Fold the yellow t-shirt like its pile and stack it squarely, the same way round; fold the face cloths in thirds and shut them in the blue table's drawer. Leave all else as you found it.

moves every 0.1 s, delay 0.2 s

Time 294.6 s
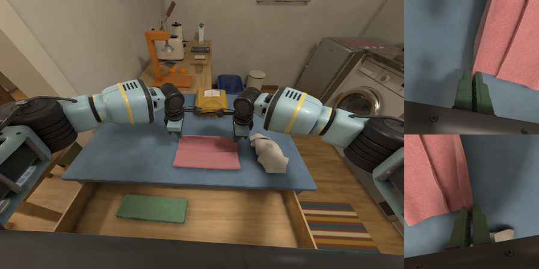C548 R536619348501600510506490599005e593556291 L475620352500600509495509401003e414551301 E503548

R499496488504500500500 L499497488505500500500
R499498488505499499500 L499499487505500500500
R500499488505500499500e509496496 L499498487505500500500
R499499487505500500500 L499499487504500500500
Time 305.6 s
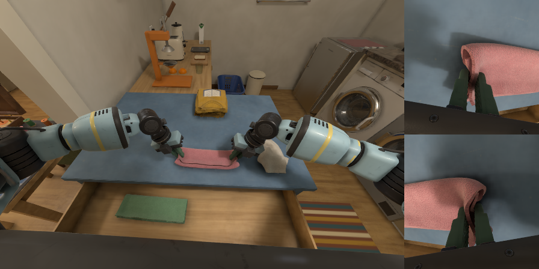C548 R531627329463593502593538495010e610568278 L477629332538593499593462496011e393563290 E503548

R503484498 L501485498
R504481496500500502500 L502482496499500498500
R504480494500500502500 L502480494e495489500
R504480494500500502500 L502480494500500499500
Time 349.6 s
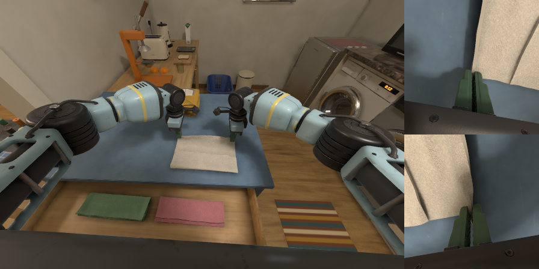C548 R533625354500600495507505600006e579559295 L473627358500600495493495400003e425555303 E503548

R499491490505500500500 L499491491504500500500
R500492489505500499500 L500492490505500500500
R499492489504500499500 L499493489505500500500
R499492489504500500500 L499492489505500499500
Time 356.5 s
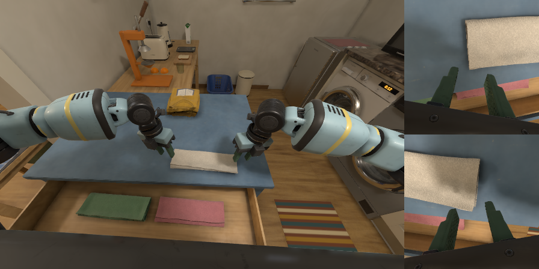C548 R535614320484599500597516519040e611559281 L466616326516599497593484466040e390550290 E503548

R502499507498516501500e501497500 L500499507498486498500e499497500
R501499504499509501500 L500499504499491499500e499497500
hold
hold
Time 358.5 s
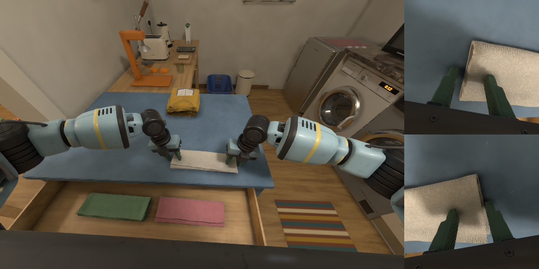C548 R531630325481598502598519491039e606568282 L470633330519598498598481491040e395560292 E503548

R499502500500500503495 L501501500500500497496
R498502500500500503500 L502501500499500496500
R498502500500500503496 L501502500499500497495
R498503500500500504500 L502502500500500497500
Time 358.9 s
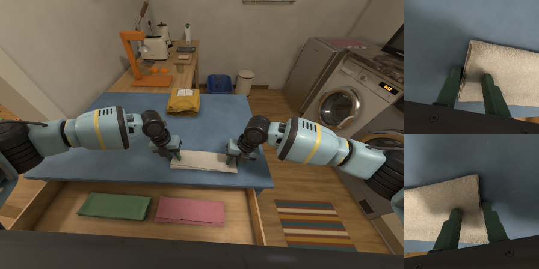C548 R530631325479598502597521491032e606569281 L471633330522598498597478491032e395559292 E503548

R499502500500500504495 L502501500500500497496
R498502500501500503500 L503502500499500497500
R498502500501500503495 L501502501499500497495
R498502500500500503500 L502502500500500497500
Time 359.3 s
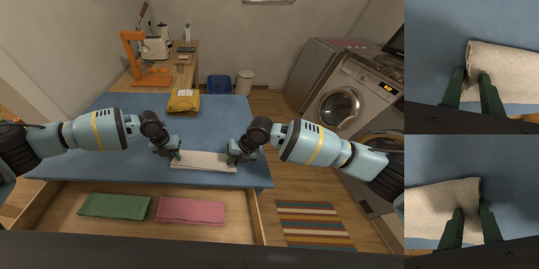C548 R529631325474596502596526491024e608570280 L472633330526596498596474491024e394560291 E503548

R499502500499500502494 L501501500500500498494
R498502500 L502501500
R499502500500500501493 L501502500500500499493
R499502500 L501502500
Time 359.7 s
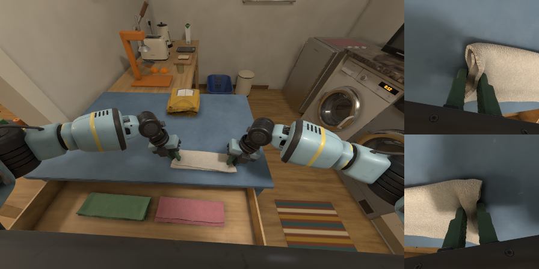C548 R529631325470595503595530491016e608570279 L472633330530595497595469491016e393561290 E503548

R499501500500500501493 L501502500500500499493
R498501500500500501500 L502502500
R499502500500500501494 L501502500500500499494
R498502501500500502494 L502501500500500499494
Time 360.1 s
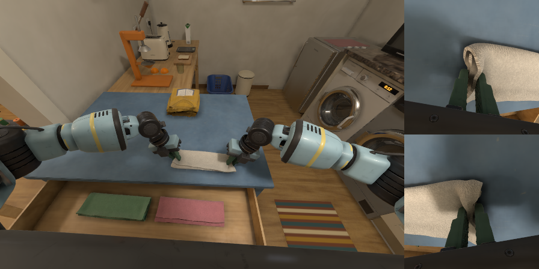C548 R528631325468595503594532491011e609571279 L473633330532595497594468491012e393562290 E503548

R498501501500500502495 L502501500499500499494
R499501500
hold
R500500500 L500500499
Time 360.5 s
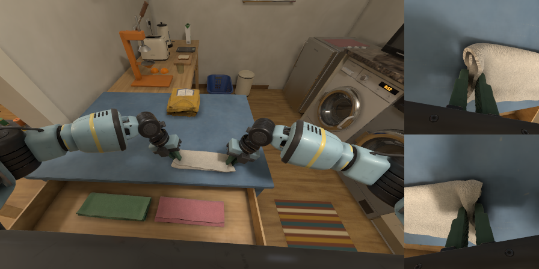C548 R527631325466594503594534491011e609571278 L474633330534594497594466491011e393562290 E503548

Re500496502
hold
hold
hold
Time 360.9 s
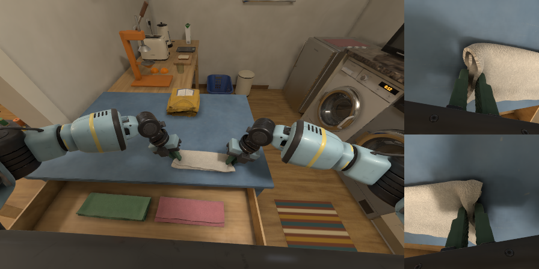C548 R527630325466594503594534491011e609570279 L474633330534594497594466492011e392562290 E503548

hold
hold
R500501499
hold
R500501500
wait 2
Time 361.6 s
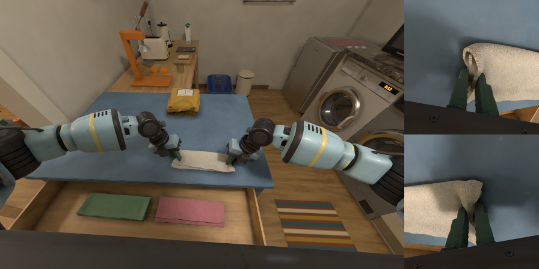C548 R527630325466594503594534491011e609570279 L474633330534594497594466492011e392562290 E503548

R500496500500500501500 L500496500500501499500
R501492500500500502500 L499491500500501497500
R501489500501500503500 L499489501500500497500
R501489500501500503500 L499489501500500497500
R502489500500500503500 L498488500500500497500
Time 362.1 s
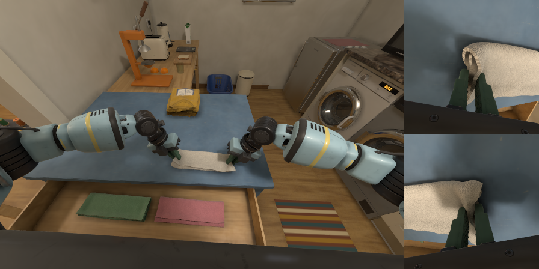C548 R527628325464593503593536491011e610570278 L474630330537593496593463491011e391562289 E503548

R501489500500500503500 L498488499500500497500
R500485498500500503500 L498485497500499498500
R500481497500499502500 L497482495500499498500e492489497
R500480496500499502500 L497480493
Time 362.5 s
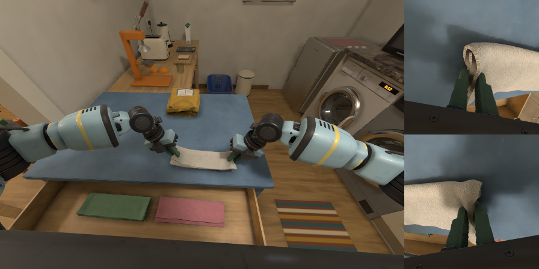C548 R528623325460592504591540492011e612568277 L473625329541591496591459491011e389560288 E503548

R499480496500499502500 L497479493499499499500
R499480496500499501500 L497479494499498499500
R500481497500498501500 L497481494500499499500
R500488498 L498489496500500499500
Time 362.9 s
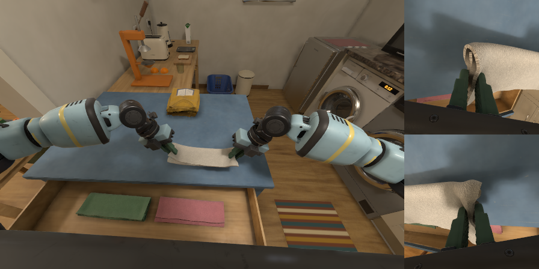C548 R527614323457590503590543493011e614566276 L472616327543590497590457493011e385556286 E503548

hold
L499500500
hold
hold
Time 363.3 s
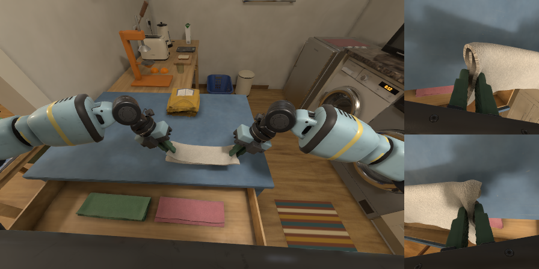C548 R527610322456590503590544495011e615564276 L471612325544590497589456494011e383554284 E503548

hold
R495501486 L494501486
R490501472e505499495 L489501471500499501500
R489500466e506499495 L488501465
R489499467500499500500e504500496 L488501465
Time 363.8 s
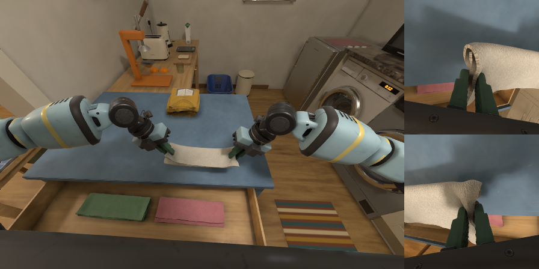C548 R525610318456590503590544494011e615564275 L470612321544590497590456494011e381554283 E503548

R489501467e502503497 L488502465499500500500
R489500467e501503498 L488501466
R489501466e500504499 L488502465
R489501468500499500500e498504500 L488502466500499500500
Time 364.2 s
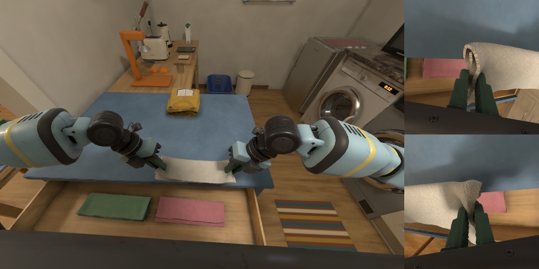C548 R521610303456590503590544495011e617564274 L465612306544590498590456495011e373553274 E503548

R490508472e497508499 L490509472
R492517477e497512498 L492516479
R493520479e497513498 L493520482
R494520481 L494521483
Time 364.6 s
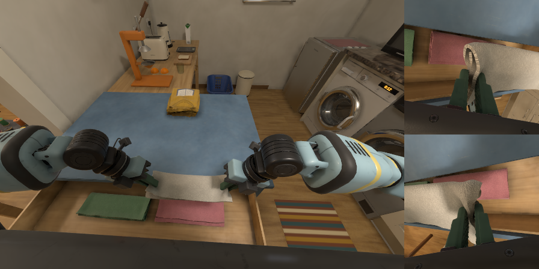C548 R516613290457590502590544496011e617567274 L460614293545589498589455496011e366553265 E503548

R497523488 L496523490
R500526495 L498526497
R501527500 L500527501
R501528501 L500527501500500501500
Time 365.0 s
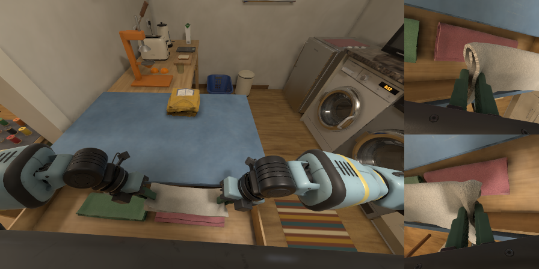C548 R514622284456590502590544496011e615573272 L458624287545589498589455496011e364556260 E503548

R501527500 L499527501
R501527500 L499527500e505508504
R501527500 L499527500
R501528500 L499527501
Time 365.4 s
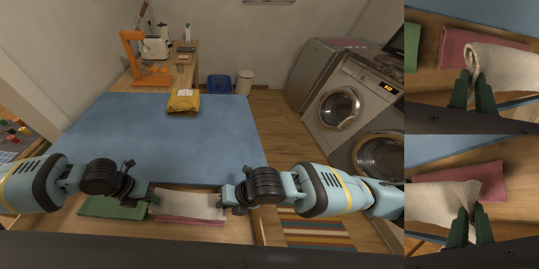C548 R514634284456590502590544496011e615579269 L458636287544590498590456496011e365561262 E503548

R500528500e497510497 L499527501
R501525501 L499525501
R501515501 L499515501
R501505500 L499505500
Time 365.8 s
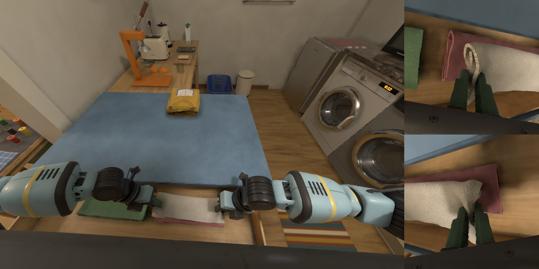C548 R514646283456590502590544496011e613584267 L458648287544590498590456496011e368566263 E503548

hold
hold
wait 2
R501503501 L499503500
R502507501 L499506500
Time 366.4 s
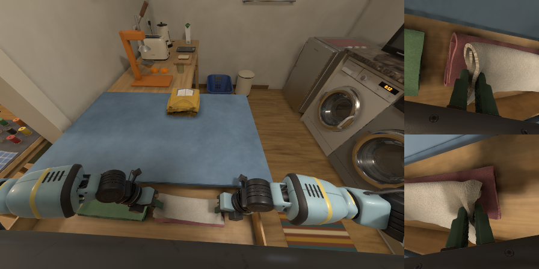C548 R514649283456590502590544496011e613585266 L458651287544590498590456496011e369568263 E503548

R502508501 L498508500
R502508501 L498508500
R502508501 L498508500
R502509501 L498508500
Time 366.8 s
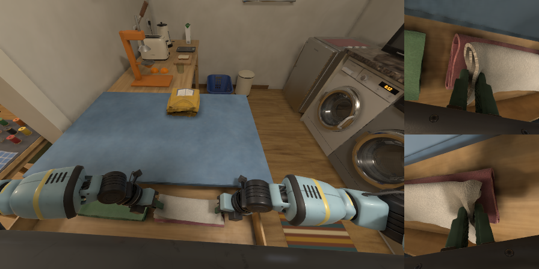C548 R514652284456590502590544496011e613586266 L458654287544590498589456496011e369569263 E503548

R502509500 L498508500
R502508500 L497507500
L497505500
hold
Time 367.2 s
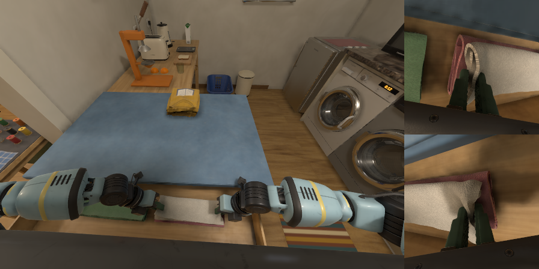C548 R515655284456590502590544496011e612588265 L458657287545590498589455496011e370571263 E503548

L498500501
hold
R502501500500500499504 L498499501500500501504
R502500500500500498500 L498499501500500502500
R502499500500500497510 L498499501500500503490
R502499501500500497500 L498499501500500503500
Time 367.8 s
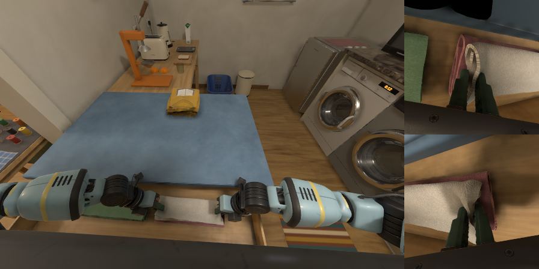C548 R515656284456590502590544496011e612588265 L458658286545590498589455496012e370571263 E503548

R500499500499500498496 L499498501501500502507
R500499500499500498500 L499499500500500502500
R500499501500500498506 L500499500500500503506
R501499500500500497500
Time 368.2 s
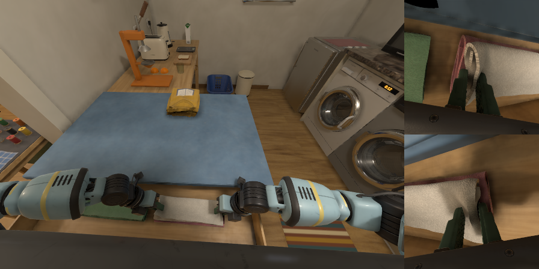C548 R515656284459591502591541495018e611588265 L457658287541591498591459496018e370571264 E503548

R501499500500500497500 L500499500500500503500
R504499500500500495500 L496499500500500505500
R508500499500500492500 L493500500500500508500e503497506
R510500499499500491500 L491500500500500509500e504497507
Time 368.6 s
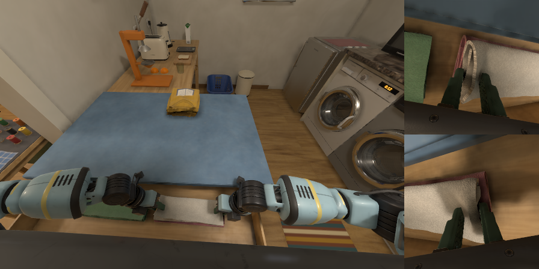C548 R515656284463593502593537495024e610588267 L457657287538593498593462496024e371571265 E503548

R510500500499500491500 L491500501501500509500e503498506
R512500500500500491500 L490500500501500509500
R513499499500500492500 L489499500500500508500
R513498499499500492500e498493507 L489498500500500508500
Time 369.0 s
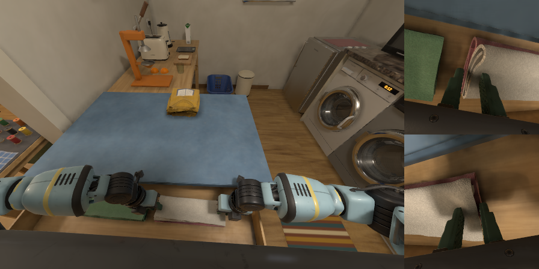C548 R519656284475597501597525495024e608587269 L454657287526597499597474495024e372571267 E503548

R512496500499500492506 L489496500500500508506
R507486500500500493500 L492486500500500507500
R503474499500500495510 L496474500500500505506
R501468500499500496500 L498469500500500505500
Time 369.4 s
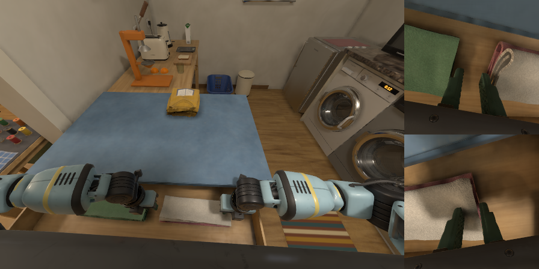C548 R525655284487599501599513495024e608584272 L449656287514599499599486495028e373570269 E503548

R501467500499500495500 L498468499500500505500
R500465500e496483513 L498465499500500504500e498483504
R500462500500500497500e498480512 L498462500
R501461500500500497500e497480511 L498461500500500502500
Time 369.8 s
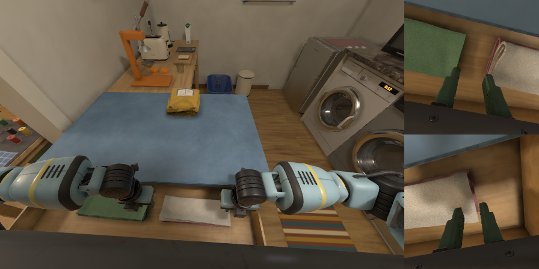C548 R526644284493600500600507495024e606579276 L447645287507600499600493495034e372565270 E503548

R501461500499500498500e497481511 L498461499500500503500
R501461500499500498500e497481511 L498462499
R501464500500500498500e496482509 L498464500500500502500
R500478500500500498500 L499478500
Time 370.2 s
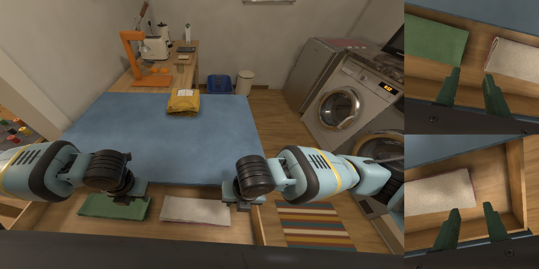C548 R527625284498600500600502495034e606570281 L446626287502600500600498495034e371557271 E503548

R500493500 L500494499499500501500
L500500500
hold
hold
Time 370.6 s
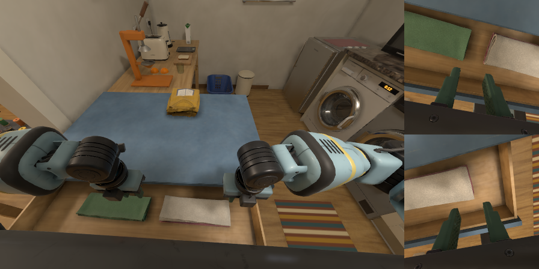C548 R527614284500600500600500495034e604565284 L446616287500600500600500495034e370552272 E503548

B494502500
B484507500
B474512500
B464517501
